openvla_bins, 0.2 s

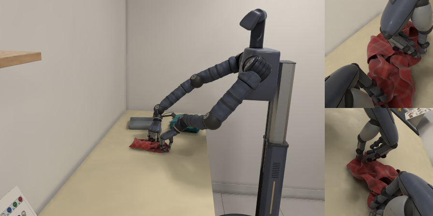R -35 221 2021, -4 98 20, -19 19 -96, 0, tips 14 35 126, 21 49 125, 4 50 127, -13 47 122, -28 52 109. L 17 249 1915, -8 97 25, 99 6 8, 5, tips 14 -30 125, 21 -47 125, 4 -53 126, -13 -50 122, -28 -52 110. Base. Camera 726, 3 -97 -24

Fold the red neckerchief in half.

128 128 128 128 128 128 1 130 145 120 126 118 123 129 124 126 128 128 128 128 128 128 128 128 128 128 128 128 0 129 128 128 128 127 129 128 126 128 128 128 128 128 129 128 128 128 128
